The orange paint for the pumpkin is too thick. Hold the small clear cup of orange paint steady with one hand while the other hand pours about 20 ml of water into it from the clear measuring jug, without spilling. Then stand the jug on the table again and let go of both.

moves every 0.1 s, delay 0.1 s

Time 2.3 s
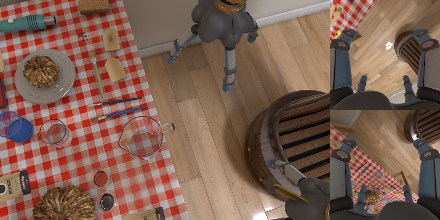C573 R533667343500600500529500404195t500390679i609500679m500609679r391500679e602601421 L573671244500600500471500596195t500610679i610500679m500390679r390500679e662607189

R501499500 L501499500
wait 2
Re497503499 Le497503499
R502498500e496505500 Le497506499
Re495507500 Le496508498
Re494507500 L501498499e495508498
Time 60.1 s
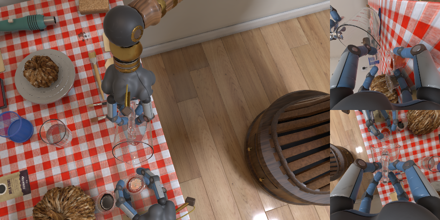C573 R480695306499592460426526562027t500476677i523502677m503523677r478498677e557650404 L480729263449534579573566518071t500545679i545500678m500455677r452499678e610662185

Rt502517490
Rt502517490
Rt502517490
R501498499t502517490
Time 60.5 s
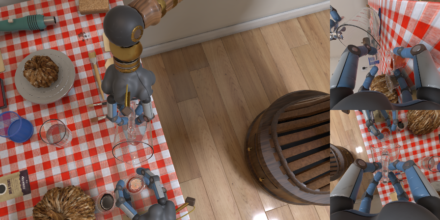C573 R480695306499592460426526562027t500476677i523502677m503523677r478498677e557650404 L480729263449534579573566518071t500545679i545500678m500455677r452499678e610662185

R501497498501500500500t502517490
R501496496502499500500t502517490
R502496494502499500500t502518490
R502496491503499500500t502518490
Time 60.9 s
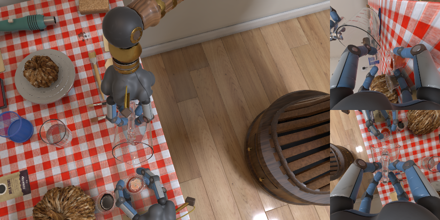C573 R480694305500592462426525562027t500476677i523502677m503523677r478498677e556649401 L480729263449534579573566518071t500545679i545500678m500455677r452499678e610662185

R501496489503498500500t502518490
R501496487503498500500t502518490
R501497487503499500500t502518489e495492479
R501497486503500500500t502518489
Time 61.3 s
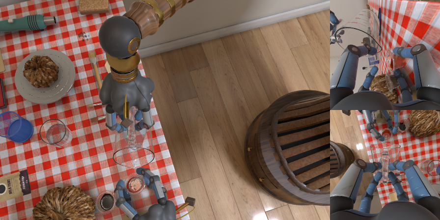C573 R480694300501594466425523561027t500476677i523502677m503523677r478498677e554645395 L480729263449534579573566518071t500545679i545500678m500455677r452499678e610662185

R501498487503501501500t502518489
R501500488502500501500t502518490
R501498489502500500500t502517490
R502498490t502518490
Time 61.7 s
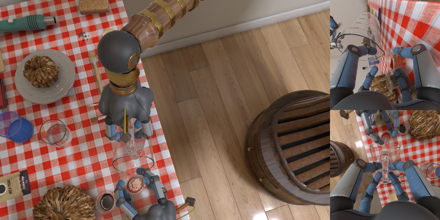C573 R480694295501595470425521562027t500476677i523502677m503523677r478498677e553644388 L480729262449534579573566518071t500545679i545500678m500455677r452499678e610662186

R501498492501500501500t502518490
R501498495t502518489
R502498497t502518489
R501498498501500500500t502518489
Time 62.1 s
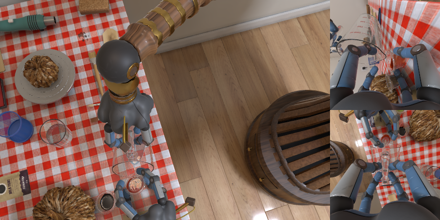C573 R480694292501596471425519563027t500476677i523502677m503523677r478498677e553643386 L480729262449534579573566518071t500545679i545500678m500455677r452499678e610662186

R501497497502500500500t502518490
R502496496503500500500t502518490
R502496497t502518490
R501496497502500500500t502518490
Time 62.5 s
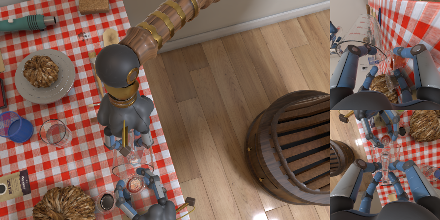C573 R480693291501597474425518563027t500476677i523502677m503523677r478498677e552642383 L480729262449534579573566519071t500545679i545500678m500455677r452499678e610662186

R501497498502500501500t502518489
R502497498502500501500t502518489
R502497499502500500500t502518489
Rt502518490
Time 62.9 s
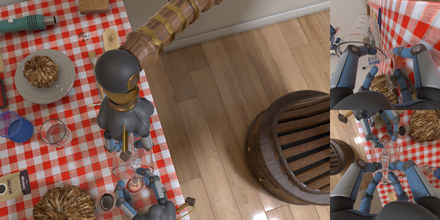C573 R480693290500597477425515564027t500476677i523502677m503523677r478498677e552640380 L480729262449534579573566518071t500545679i545500678m500455677r452499678e610662186

R502497499t502518490
Rt502518490
R501498500t502518489
Rt502518489
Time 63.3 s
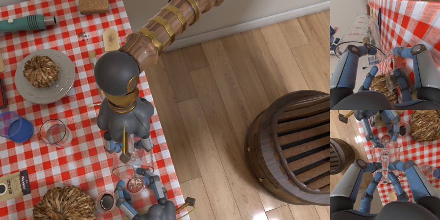C573 R480692289501597478425515564027t500476677i523502677m503523677r478498677e552640380 L480729262449534579573566518071t500545679i545500678m500455677r452499678e610662186

Rt502518489
Rt502518489
Rt502518490
Rt502518490
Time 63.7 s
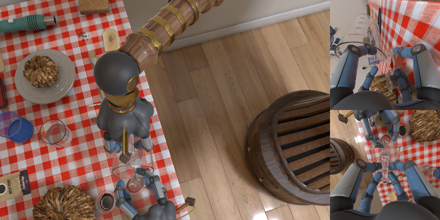C573 R480692289501597478424515564027t500476677i523502677m503523677r478498677e552640380 L480729262449534579573566519071t500545679i545500678m500455677r452499678e610662186

Rt502518490
Rt502518489
Rt502518489
Rt502518489
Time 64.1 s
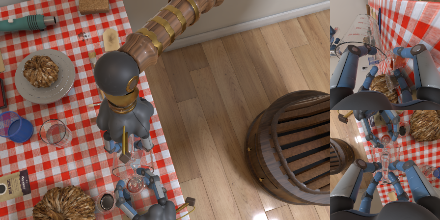C573 R480692289501597478425515564027t500476677i523502677m503523677r478498677e552640380 L480729262449534579573566518071t500545679i545500678m500455677r452499678e610662186

Rt502518489
Rt502518490
Rt502518490
Rt502518490
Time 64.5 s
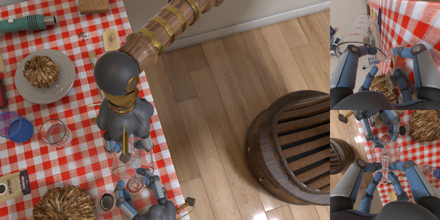C573 R480692289501597478425515564027t500476677i523502677m503523677r478498677e552640380 L480729262449534579573566519071t500545679i545500678m500455677r452499678e610662186

Rt502518489
Rt502518489i480484488
Rt502518489
Rt502518489
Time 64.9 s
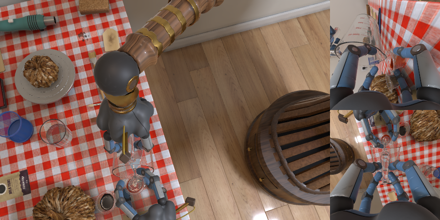C573 R480692289501597478425515564027t500476677i523502677m503523677r478498677e552640380 L480729262449534579573566518071t500545679i545500678m500455677r452499678e610662186

Rt502518490
Rt502518490
Rt502518490m484478487
Rt502518489r521516487
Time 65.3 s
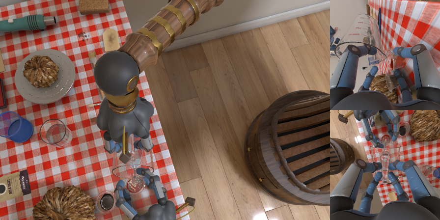C573 R480692289501597478425515564027t500476677i523503677m503523677r478498677e552640380 L480729262449534579573566519071t500545679i545500678m500455677r452499678e610662186

Rt502518489
R502499501t502518489
R502500503498500500500t502518489
R501501505496500500500t502518489m484478486
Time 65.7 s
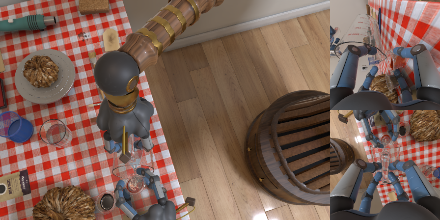C573 R480693290501597477424515564027t500476677i523503677m503523677r478498677e552641381 L480729262449534579573566519071t500545679i545500678m500455677r452499678e610662186

R501502507495500500500t502518489
R501502507496500500500t502517489
R501502505496500500500t502517489
R501500503t502517490
